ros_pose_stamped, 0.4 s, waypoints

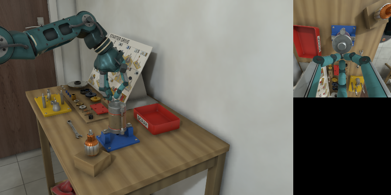R 567 63 159, 4 2 -100, -85 52 -3, 9, tips 0 -13 152, 12 7 152, -10 6 151. Base. Camera 187 -659 494, 54 75 -39, 81 -58 2
pose: {position: {x: 0.5672, y: 0.0635, z: 0.1593}, orientation: {x: -0.488, y: 0.872, z: -0.003, w: 0.024}}
gripper: {position: 0.0093}
thumb: {thumb_x: 0.0000, thumb_y: -0.0134, thumb_z: 0.1517}
index: {index_x: 0.0115, index_y: 0.0067, index_z: 0.1515}
middle: {middle_x: -0.0105, middle_y: 0.0061, middle_z: 0.1511}
base: {forward: 0.0000, left: 0.0000, turn_left: 0.000}

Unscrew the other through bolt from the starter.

pose: {position: {x: 0.5685, y: 0.0647, z: 0.1599}, orientation: {x: -0.035, y: 0.999, z: 0.005, w: 0.035}}
gripper: {position: 0.0145}
thumb: {thumb_x: 0.0000, thumb_y: -0.0150, thumb_z: 0.1526}
index: {index_x: 0.0127, index_y: 0.0076, index_z: 0.1523}
middle: {middle_x: -0.0135, middle_y: 0.0081, middle_z: 0.1521}
